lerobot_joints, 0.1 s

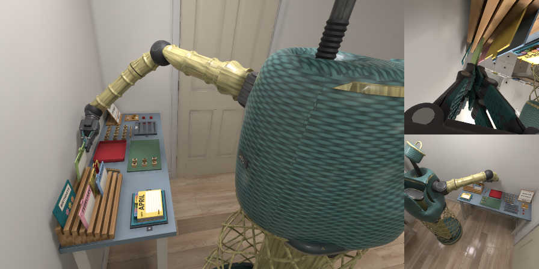R joints 105 54 25 70 17 -76 -136, 753 -471 1021, 3 93 -38, -100 0 -8, 3. Torso joints 826. Base. Camera 441 429 1596, -23 -84 -50, -97 21 8
{"j1.pos": 105.1, "j2.pos": 54.1, "j3.pos": 25.2, "j4.pos": 70.4, "j5.pos": 16.7, "j6.pos": -75.9, "j7.pos": -136.2, "grip.pos": 2, "t1.pos": 825.6, "forward.pos": 0.0, "left.pos": 0.0, "turn_left.pos": 0.0}

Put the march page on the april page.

{"j1.pos": 110.4, "j2.pos": 55.6, "j3.pos": 23.9, "j4.pos": 73.3, "j5.pos": 15.2, "j6.pos": -75.7, "j7.pos": -135.1, "grip.pos": 0, "t1.pos": 825.4, "forward.pos": 0.1, "left.pos": 0.0, "turn_left.pos": 0.0}
